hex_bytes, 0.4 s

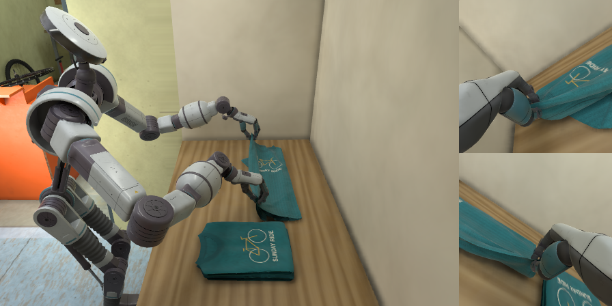R 105 896 1220, 25 97 0, 97 -25 0, 0, tips 22 52 151, 28 71 154, 6 68 153. L 116 899 1829, 22 97 0, -97 22 0, 0, tips 25 -50 152, 33 -71 155, 6 -70 154. Base. Camera 994, -1 48 88, 100 1 0

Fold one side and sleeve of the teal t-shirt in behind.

84F7658257C181B80AFFF80080080080080080080080080080187781984B7F3812FFC800800800800800800800800800800800800
